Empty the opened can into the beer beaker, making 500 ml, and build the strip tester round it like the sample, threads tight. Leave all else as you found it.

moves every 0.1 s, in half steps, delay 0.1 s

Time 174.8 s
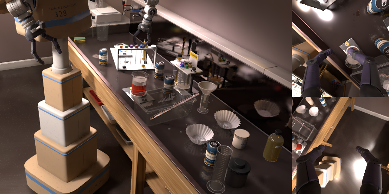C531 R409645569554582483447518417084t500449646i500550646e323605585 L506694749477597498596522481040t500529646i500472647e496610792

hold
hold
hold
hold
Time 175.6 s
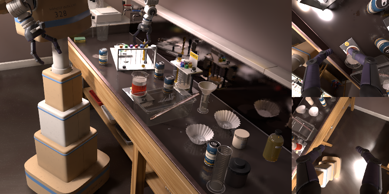C531 R409645569554582483447518417084t500449646i500550646e323605585 L506694748477597498596522481040t500529646i500472647e495610792

L505502532502480502500e493490515
L512508557505462506500e491484531
L518510579505448506500e480484540
L522514596505440506500e475492551
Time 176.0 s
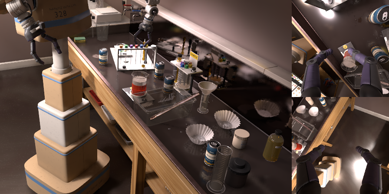C531 R409645569554582483447518417084t500449646i500550646e322605585 L508695757475597496597525501040t500529646i500472647e494609796

L522514602505438506500e475502553
L521514606506436503500
L519516609508436501500
L517516611510436501500
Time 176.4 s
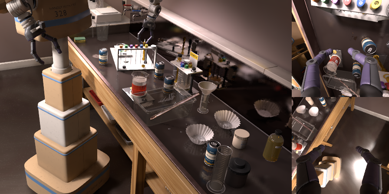C531 R409645569554582483447518417084t500449646i500550646e322605585 L513699778475596488585528545040t500529646i500472647e488609808

L514514619510434499500
L510514622512436497500
L507516624514438495500
L503518628515440492500
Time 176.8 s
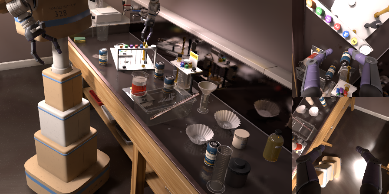C531 R409645569554582483447518417084t500449646i500550646e322605585 L517703807484598484550521584040t500529646i500472647e479613819

L499516629517444490500
L495516625517452490500
L494516621519456490500
L491518611519462490500
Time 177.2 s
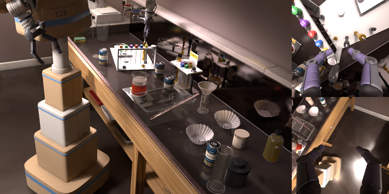C531 R409645569554582483447518417084t500449646i500550646e322605585 L517707831494599490520511597040t500529646i500472647e474614824

L491522593517470490500
L495522553511484493500
L498522518
L498516500
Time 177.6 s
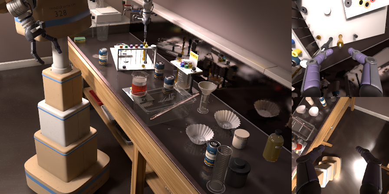C531 R409645569554582483447518417084t500449646i500550646e323605585 L516713847500600500502500600040t500529646i500472647e473616825

L498508498
L498502498
hold
hold
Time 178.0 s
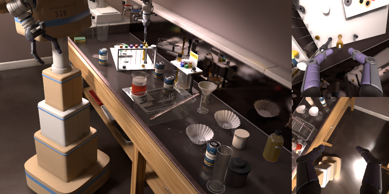C531 R409645569554582483447518417084t500449646i500550646e323605585 L516714847500600500502500600040t500529646i500472647e473616825

hold
hold
hold
L496496496
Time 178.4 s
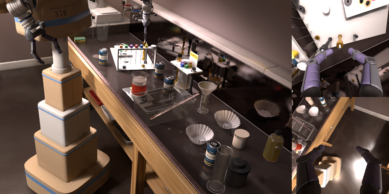C531 R409645569554582483447518417084t500449646i500550646e323605585 L516714847500600500502500600040t500529646i500472647e473616825

hold
L496496498
hold
hold
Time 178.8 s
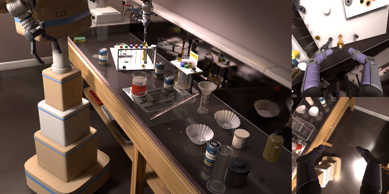C531 R409645569554582483447518417084t500449646i500550646e323605585 L516714847500600500502500600040t500529646i500472647e473616825

L498500500
L498504500
L498512498
L500520498
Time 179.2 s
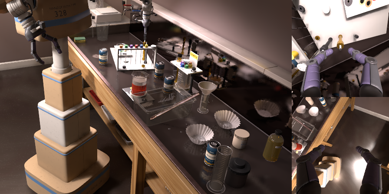C531 R409645569554582483447518417084t500449646i500550646e323605585 L516716847500600500502500600040t500529646i500472647e473616825

L500528498
L498532500
L498530498
L496522500e503520494
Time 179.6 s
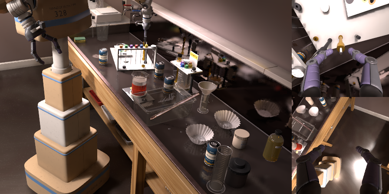C531 R409645569554582483447518417084t500449646i500550646e323605585 L516722846500600500502500600040t500529646i500472647e476619822

L496512500
L496506500
hold
hold
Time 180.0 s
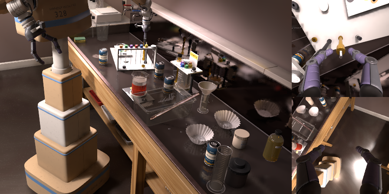C531 R409645569554582483447518417084t500449646i500550646e323605585 L516725846500600500502500600040t500529646i500472647e476621822

hold
L496496500t500495500i500505500
hold
Lt500495500i500505500
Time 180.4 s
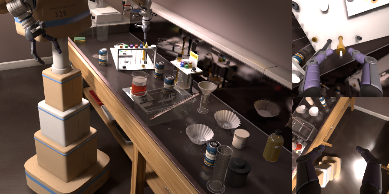C531 R409645569554582483447518417084t500449646i500550646e323605584 L516725846500600500502500600036t500526646i500474647e476621822

Lt500495500i500505500
Lt500495500i500505500
Lt500495500i500505500
Lt500495500i500505500
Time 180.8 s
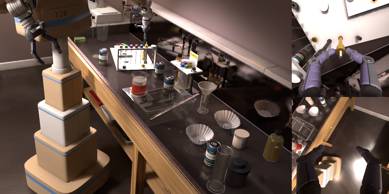C531 R409645569554582483447518417084t500449646i500550646e323605584 L516725846500600500502500600024t500520646i500480647e476621822

Lt500499500i500501500
Lt500492497i500513495
Lt500484493i500524489
Lt500478490i500532484
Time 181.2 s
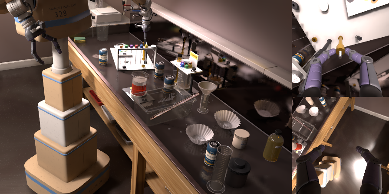C531 R409645569554582483447518417084t500449646i500550646e323605584 L516725846500600500502500600020t500519646i500482647e476621822

Li500530485
L498494500i500530485
L498492500t500479490i500530485
L498478500
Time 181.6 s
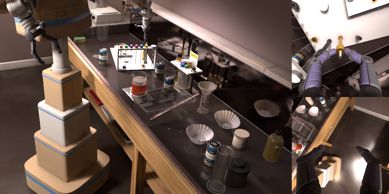C531 R409645569554582483447518417084t500449646i500550646e323605584 L516725846500600500502500600019t500518646i500483646e476621822

L498456498
L507430489498494496500
L525408473495488488500
L542396460492484485500
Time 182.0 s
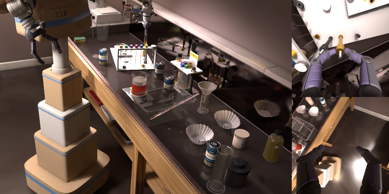C531 R409645569554582483447518417084t500449646i500550646e323605585 L518715845502600499499501600018t500518646i500483646e473617824

L553392450490482481500
L555394448490480481500
L557396448490480481500
L556404440492484483500
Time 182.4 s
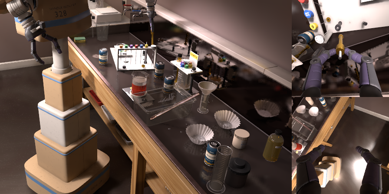C531 R409645569554582483447518417084t500449646i500550646e323605584 L530693835516598494486508599018t500518645i500483646e468613829

L557420426494490484500
L557436408495496486500
L554456396497504492500
L545472387502510498500
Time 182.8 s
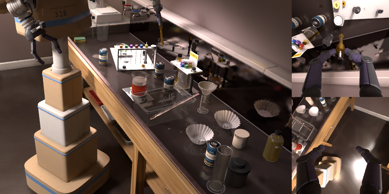C531 R409645569554582483447518417084t500449646i500550646e323605584 L543679818527596491482514597018t500517645i500483646e471611827

L534482378504512504500
L515494376505514512500
L497504374506514518500
L478512380510512521500
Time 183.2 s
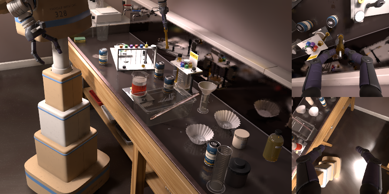C531 R410645569554582483447518417084t500449646i500550646e323605585 L549677792520598493490510599018t500517645i500483646e484609814

L460522385511510525500e549468407
L450528388508506523500e539474412
L446528389506500518500e530478419
L445534393503494512500e520484436
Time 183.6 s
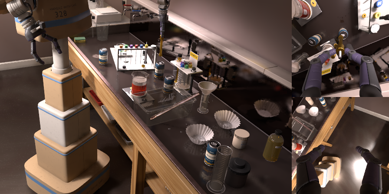C531 R409645569554582483447518417084t500449646i500550646e322605585 L540684765503600500495500600018t500517645i500483646e495602793

L439540396501488506500e516498444
L434546404498484502500e514520456
L427552413498478500500e512532463
L419556420498474500500e510536461
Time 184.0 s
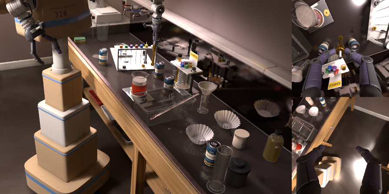C531 R409645569554582483447518417084t500449646i500550646e322605585 L527695744500600501483499599018t500517645i500483646e498605783

L416556426496472498500e506534459
L409558433498470500500e510538459
L407552439498468500500e505542455
L415550450498470500500e503538453
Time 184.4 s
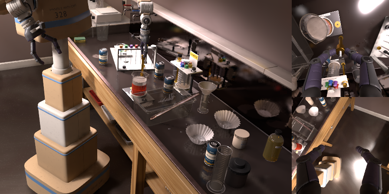C531 R409645569554582483447518417084t500449646i500550646e322605585 L508708729500600501462499593018t500517645i500483646e499613775

L434550466498476500500e500542462
L458542480498486500500e498540476
L481532494498494500500
L496520500
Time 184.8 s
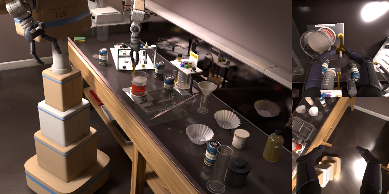C531 R409645568554582483447519417084t500449646i500550646e322606585 L498717723500600501452500588018t500517645i500483646e499619769

L500512504
L500504504
hold
L498496502
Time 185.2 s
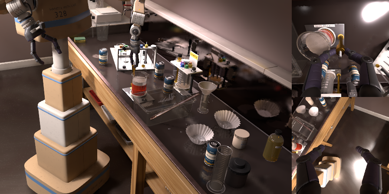C531 R409645569554582483447518417084t500449646i500550646e322606585 L498720723500600500452500588018t500517645i500483646e499622769

hold
hold
hold
hold
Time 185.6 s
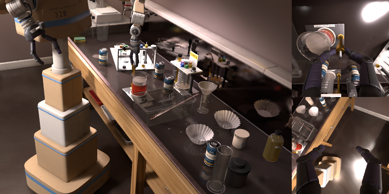C531 R409645569554582483447518417084t500449646i500550646e322606585 L498720723500600500452500588018t500517645i500483646e499622769

L501496506
hold
hold
hold
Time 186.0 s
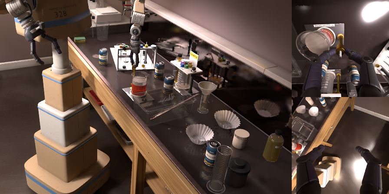C531 R409645569554582483447518417084t500449646i500550646e322606585 L498720724500600500452500588018t500517645i500483646e499622769

hold
hold
hold
hold
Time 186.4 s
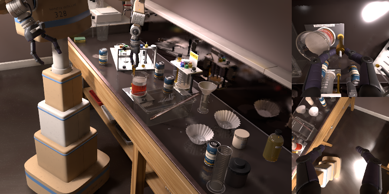C531 R409645569554582483447518417084t500449646i500550646e322606585 L498720724500600500452500588018t500517645i500483646e499622769

hold
L498496502
L498498500
L498500500
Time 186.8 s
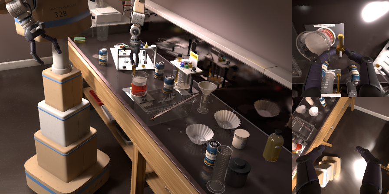C531 R409645569554582483447518417084t500449646i500550646e322606585 L498720724500600500452500588018t500517645i500483646e499622769

L500502500
L500504502
L498504502
hold
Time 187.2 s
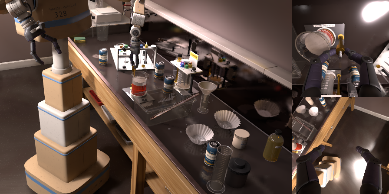C531 R409645569554582483447518417084t500449646i500550646e322606585 L499722723500600500452500588018t500517645i500483646e499623769

L498498502
hold
hold
hold
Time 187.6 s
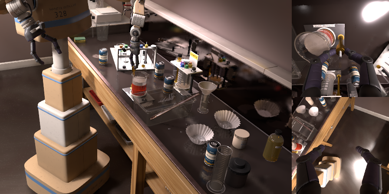C531 R409645569554582483447518417084t500449646i500550646e322606585 L498723723500600500452500588018t500517645i500483646e498623769

hold
hold
L498496504
hold
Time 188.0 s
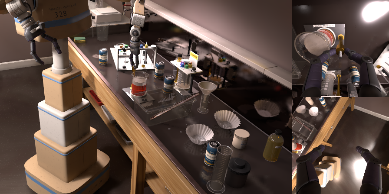C531 R409645569554582483447518417084t500449646i500550646e322606585 L498723723500600500452500588018t500517645i500483646e498623769

L497498506
L497500506
L497500506
L496500504
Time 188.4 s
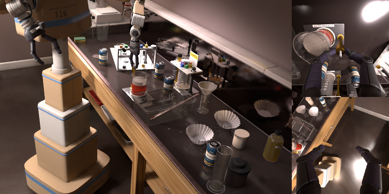C531 R409645569554582483447518417084t500449646i500550646e322606585 L498723724500600500452500588018t500517645i500483646e498624769

hold
L498498502
hold
hold
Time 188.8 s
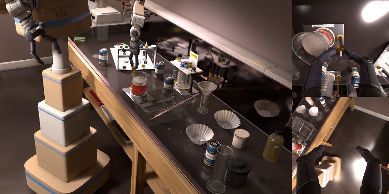C531 R409645569554582483447518417084t500449646i500550646e322606585 L498724724500600500452500588018t500517645i500483646e498624769

hold
hold
L498494502500522500500t500481492i500529486
L498494504500548500500t500483493i500527488
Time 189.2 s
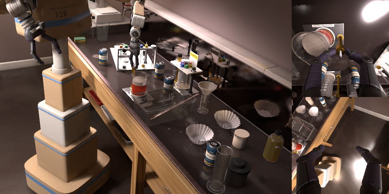C531 R409645569554582483447518417084t500449646i500550646e322606585 L498724724500600500453500588019t500517645i500482646e498624769

L498494504500578500500t500484494i500525489
L498494504502598500500t500485494i500523490e502482484
L498494504502608500500t500486494
L498494502500610500500i500522491
